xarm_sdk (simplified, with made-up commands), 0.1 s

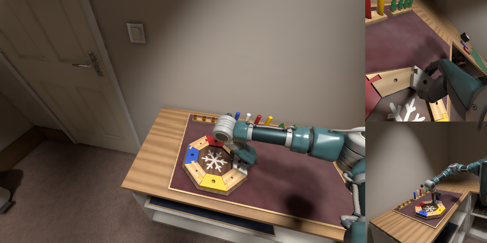R 466 -227 59, -1 1 -100, -17 -99 -1, 48, tips 15 15 124, 24 78 126, 6 78 126, -11 43 56, -22 42 51. Base. Camera 136 1 610, 72 4 -70, 5 -100 0
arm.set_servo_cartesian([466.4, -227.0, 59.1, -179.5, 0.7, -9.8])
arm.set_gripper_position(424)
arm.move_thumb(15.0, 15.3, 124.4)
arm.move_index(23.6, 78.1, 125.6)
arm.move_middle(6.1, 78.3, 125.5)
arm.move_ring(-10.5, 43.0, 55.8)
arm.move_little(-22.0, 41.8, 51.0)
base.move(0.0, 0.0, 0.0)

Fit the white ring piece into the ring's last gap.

arm.set_servo_cartesian([466.2, -225.9, 58.4, -179.5, 0.8, -9.9])
arm.set_gripper_position(296)
arm.move_thumb(17.9, 50.8, 114.5)
arm.move_index(22.4, 60.8, 122.3)
arm.move_middle(5.6, 61.5, 120.9)
arm.move_ring(-10.8, 43.2, 55.4)
arm.move_little(-21.2, 40.9, 51.8)
